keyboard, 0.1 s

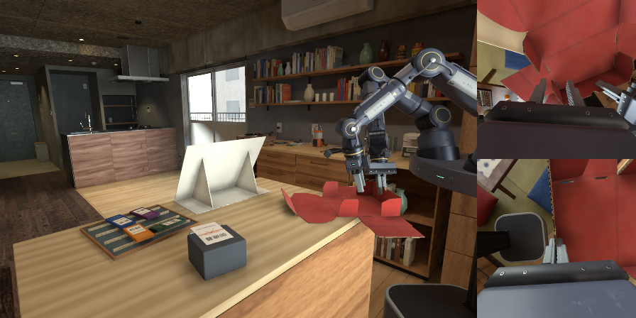R 582 357 1052, -2 94 -35, -100 0 5, 3. L 442 293 939, 29 96 3, 49 -18 85, 40. Base. Camera 1206, 0 19 98, 100 2 0

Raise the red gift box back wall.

R> x2 L> a12 f1 s4 k3 q5 l2
